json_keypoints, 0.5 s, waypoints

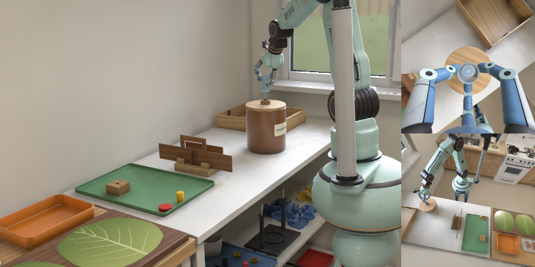R 455 -285 307, 43 -30 -85, -85 -44 -27, 36, tips 0 -26 147, 24 14 146, -22 12 146. Base. Camera -484 1446 666, 57 -77 -29, -81 -59 -5
{"arm": {"points": [404.0, -249.4, 409.8, 478.9, -272.7, 314.8, 431.1, -297.6, 299.7], "thumb": [0.0, -25.6, 146.7], "index": [24.2, 13.7, 146.0], "middle": [-21.5, 11.8, 145.8]}, "base": [0.0, 0.0, 0.000]}

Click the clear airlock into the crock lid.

{"arm": {"points": [408.5, -250.8, 409.4, 473.9, -275.8, 309.8, 439.0, -293.6, 299.6], "thumb": [1.0, -16.8, 143.7], "index": [17.2, 5.6, 142.9], "middle": [-19.5, 9.8, 144.9]}}
